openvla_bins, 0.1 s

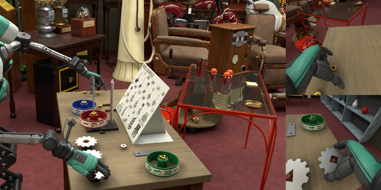R -175 287 1237, 18 67 72, 92 15 -37, 78, tips 16 0 124, 24 97 125, 6 90 125, -10 43 56, -22 42 51. L -270 -28 2050, 27 96 0, -74 21 -64, 63, tips 15 8 124, 15 -97 126, 6 -43 75, -10 -40 66, -21 -39 60. Base. Camera 736, 5 -94 -35

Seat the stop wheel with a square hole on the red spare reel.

126 115 133 128 128 128 168 128 128 128 128 128 128 128 128 128 128 128 128 128 128 128 128 128 128 128 128 128 127 128 127 128 128 131 124 128 128 128 128 128 128 128 128 128 128 128 128
